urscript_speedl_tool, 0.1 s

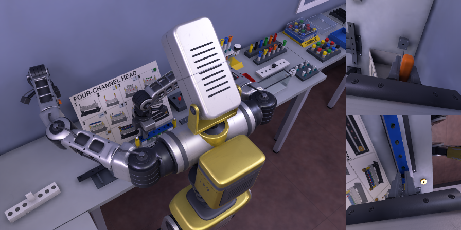R -87 1082 813, -1 100 0, 56 0 -83, 9. L -458 1010 866, 0 100 0, -56 0 83, 15. Base. Camera 1216, 2 76 65, 100 -3 0

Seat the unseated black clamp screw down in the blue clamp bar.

speedl(in_tool([-0.005, 0.001, 0.009, 0.00, 0.00, 0.00]), a=5) # right
rq_move(255) # right
speedl(in_tool([0.000, 0.001, 0.042, 0.00, 0.00, 0.00]), a=5) # left
rq_move(254) # left
set_base([0.000, 0.000, 0.00])
